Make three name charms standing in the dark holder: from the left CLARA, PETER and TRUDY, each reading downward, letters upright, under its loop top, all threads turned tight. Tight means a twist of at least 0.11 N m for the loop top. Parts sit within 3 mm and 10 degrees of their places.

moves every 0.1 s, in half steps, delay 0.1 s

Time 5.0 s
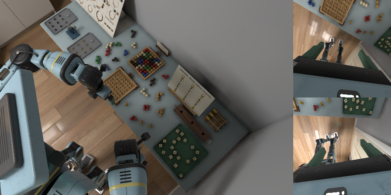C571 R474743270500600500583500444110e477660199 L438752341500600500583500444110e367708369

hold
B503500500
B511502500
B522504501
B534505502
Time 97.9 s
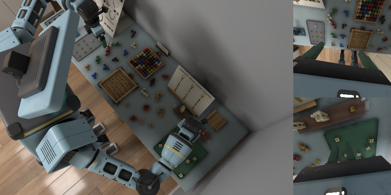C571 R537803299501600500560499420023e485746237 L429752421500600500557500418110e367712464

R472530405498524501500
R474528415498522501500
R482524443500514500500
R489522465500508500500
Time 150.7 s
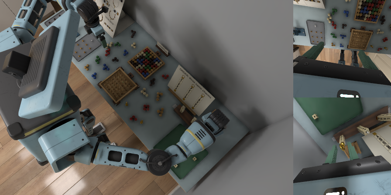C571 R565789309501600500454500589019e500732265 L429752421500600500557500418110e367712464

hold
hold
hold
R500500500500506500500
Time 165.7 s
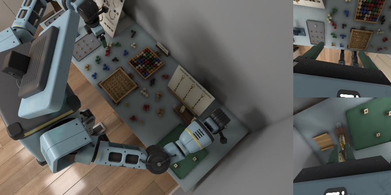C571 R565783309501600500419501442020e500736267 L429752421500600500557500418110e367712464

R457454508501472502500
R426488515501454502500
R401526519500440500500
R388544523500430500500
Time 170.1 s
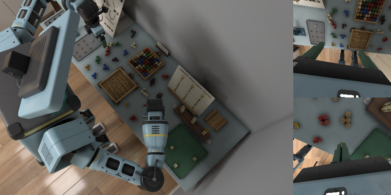C571 R503797326500600500600500508003e493741249 L429752421500600500557500418110e367712464

R587468499502416499500
R587468499500416500500
R587468499500414500500
R587468499501414497500e516474526
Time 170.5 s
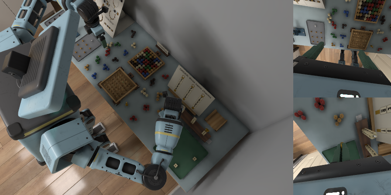C571 R522790326499600499575501567003e496737253 L429752421500600500557500418110e367712464

R585470500502414499500e515474529
R587470499502414499500
R585470500501416497500
R572480499499428498500
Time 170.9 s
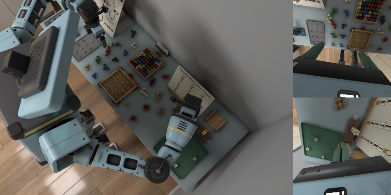C571 R541783325500600500519500598003e499732261 L429752421500600500557500418110e367712464

R550494500499448498500
R528502499499470498500
hold
R503500501
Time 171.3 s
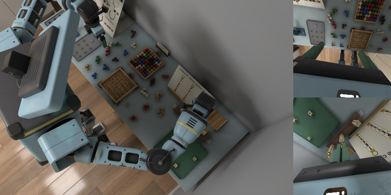C571 R551781325501600500485501599003e501731266 L429752421500600500557500418110e367712464

hold
hold
hold
R499516498
R499532498
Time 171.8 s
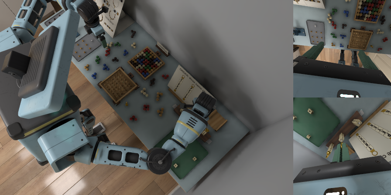C571 R551782325501600500485501599003e501731266 L429752421500600500557500418110e367712464

R499534498502500499500
R499528498
R499520498
R500516500500508500500
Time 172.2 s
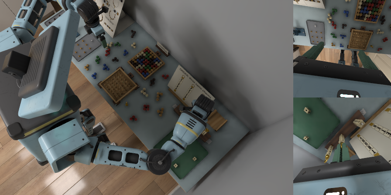C571 R551788325501600500485500599003e500734265 L429752421500600500557500418110e367712464

R500508500500548500500
R500504500501590502500e501502502
R500504500501608502500
R500504500500614500500
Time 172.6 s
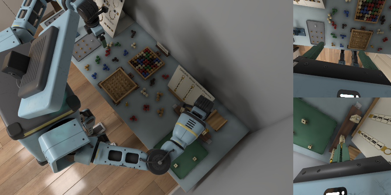C571 R551790325501600500541499591003e500735265 L429752421500600500557500418110e367712464

R498504501500614500500
R498504501501614502500
R498504501501614502500e498504501
R499504503500616500500
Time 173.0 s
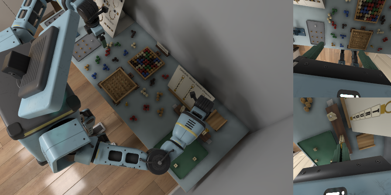C571 R551790325501600500593499538003e499736266 L429752421500600500557500418110e367712464

R499504503500614500500
R499504503502614499500
R501504502502614499500
R501504502502616499500e498506501
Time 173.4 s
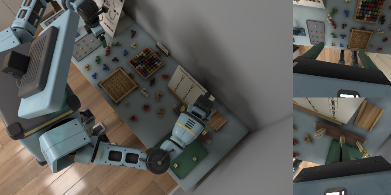C571 R551789325501600500583499444003e499738267 L429752421500600500557500418110e367712464

R501504502502616499500
R501504502502614499500
R501504502502614499500
R501504502502614499500
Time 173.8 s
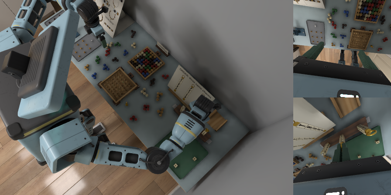C571 R551789325500600500521500402003e498740267 L429752421500600500557500418110e367712464

R501504502500614500500e498508501
R501504502499616498500
R500504500499616498500
R502504499500614500500
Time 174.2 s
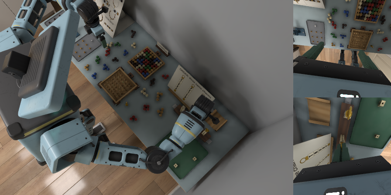C571 R551789325501600500431501428003e498742268 L429752421500600500557500418110e367712464

R502506499500614500500
R500506500500614500500e496510502
R499506498499616498500
R499506498500606500500
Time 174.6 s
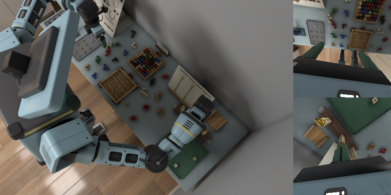C571 R551789325501600501400501507003e497745269 L429752421500600500557500418110e367712464

R500506500500566500500
hold
hold
hold
